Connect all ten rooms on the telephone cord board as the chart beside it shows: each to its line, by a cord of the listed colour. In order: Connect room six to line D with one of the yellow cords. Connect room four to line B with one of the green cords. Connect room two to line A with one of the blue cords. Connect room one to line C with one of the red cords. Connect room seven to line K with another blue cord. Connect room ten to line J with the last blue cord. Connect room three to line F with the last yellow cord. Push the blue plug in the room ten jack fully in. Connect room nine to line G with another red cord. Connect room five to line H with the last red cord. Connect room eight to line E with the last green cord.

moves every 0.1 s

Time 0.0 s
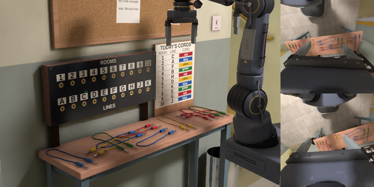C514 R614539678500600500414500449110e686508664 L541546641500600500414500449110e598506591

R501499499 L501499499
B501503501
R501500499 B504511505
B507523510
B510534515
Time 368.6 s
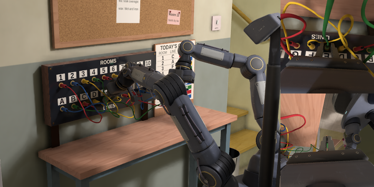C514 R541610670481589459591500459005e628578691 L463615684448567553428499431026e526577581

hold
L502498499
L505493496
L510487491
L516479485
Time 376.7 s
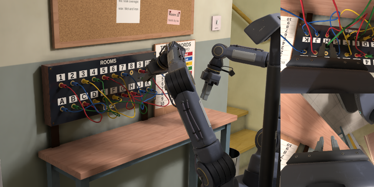C514 R575618702469595495515500401025e662571670 L506594699447565555427500431013e535574590

hold
hold
hold
L497497503
L492493508501499500500
L488490513
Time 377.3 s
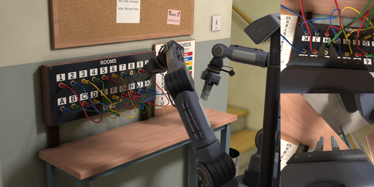C514 R575617702469595495516500401025e662571670 L504593701447564555428500431013e535574592

L486489514
L486492513
L488495511
L490498509
L491499509
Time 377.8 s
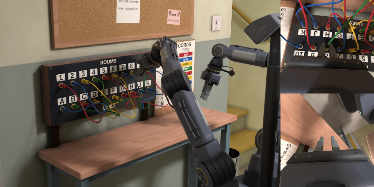C514 R575618702469595495516500401025e662571670 L498590708447564555428500431013e533577601

L490499509
L490499509
L490499509
L489499510501500501500
R500500500 L490499509
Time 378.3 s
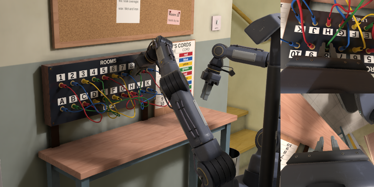C514 R575617702469595495516500401025e662571670 L494590713447565555428500431013e532580608

L491499508
L490499508
hold
hold
hold
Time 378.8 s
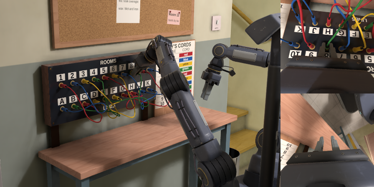C514 R575617702469595495516500401025e662571670 L494590713448566554428500431013e532580609

L496499503501500501500
L500499499500500501513
L501499498
L501499499501500500500
hold
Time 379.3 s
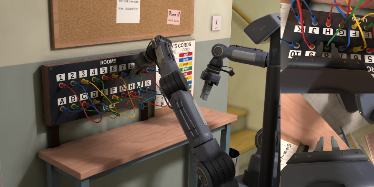C514 R575618703469595495515500401025e662571670 L493590713448566554428500431026e532580608

L502499498
L507497492
L514494485500500500514
L521489477499500499500
L527485471497500497500
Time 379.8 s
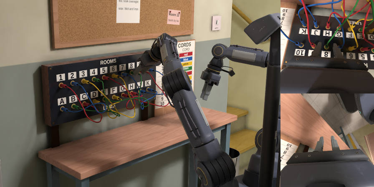C514 R575618702469595495516500401025e662571670 L500587705449567554428500431040e534577602

L530479468495500495500e507493488
L531475468493500493500e507496496
L531474469492500492500
L531474469492500492500
L525478474493500494500
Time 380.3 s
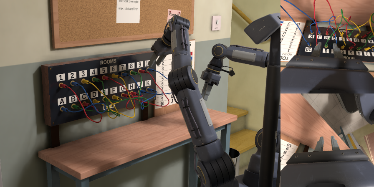C514 R575618702469595495516500401025e662571670 L517574688458579544428500431040e539574599

L517484481495500496500
L509492490
hold
hold
L500500499
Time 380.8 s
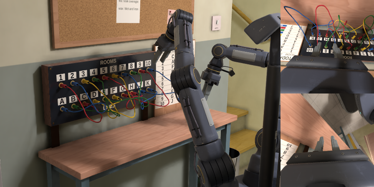C514 R575618702469595495516500401025e662571670 L520571685460582542428500431040e541573601

hold
hold
hold
hold
hold
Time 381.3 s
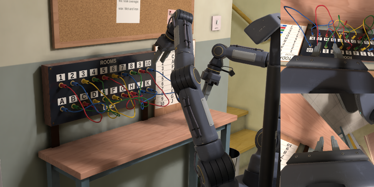C514 R575618702469595495516500401025e662571670 L520571685460582542428500431040e541573601

done
